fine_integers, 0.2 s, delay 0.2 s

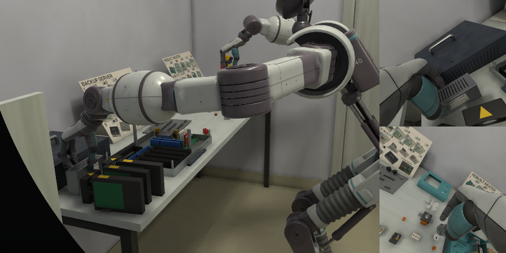R 586 -461 1011, 0 0 -100, 100 0 0, 2, tips 21 42 153, 24 74 155, 9 54 93. L 749 603 860, 0 0 -100, -100 -4 0, 36, tips 22 -29 153, 31 -85 155, 6 -85 154. Base. Camera -33 1528 1325, 38 -88 -29, -92 -39 -4
58578,-46092,101106,-22230,-22132,10,197,2087,4183,15327,2378,7436,15500,852,5404,9276,74867,60334,85975,22648,-21761,0,3565,2172,-2906,15321,3053,-8475,15454,626,-8547,15386,0,0,0

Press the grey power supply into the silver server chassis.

58561,-46105,101128,-22231,-22132,10,191,2105,4221,15320,2340,7435,15493,852,5369,9299,74851,60279,91062,22619,-21798,-7,2068,2451,-6389,14214,2968,-6108,14735,659,-7380,14997,10,-15,2
